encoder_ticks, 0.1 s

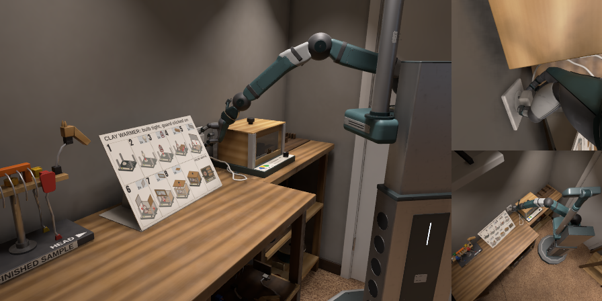R joints -70 63 69 8 169, 329 733 148, 21 95 -23, 8 -26 -96, 22, tips 12 28 122, 13 83 125, 6 46 63. Torso joints 778. Base. Camera -1061 800 471, 96 -12 -27, -13 -99 0
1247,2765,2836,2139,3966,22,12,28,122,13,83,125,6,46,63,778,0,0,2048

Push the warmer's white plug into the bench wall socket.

1254,2797,2775,2168,3965,7,21,69,102,25,22,97,7,45,62,777,0,0,2048
